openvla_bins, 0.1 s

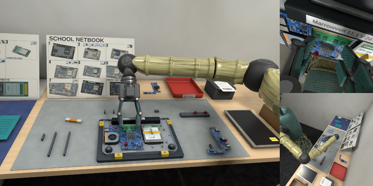R -39 112 732, 3 98 -17, 99 0 16, 52. Camera 540, 8 -85 -52

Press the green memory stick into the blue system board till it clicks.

128 126 128 138 128 130 29
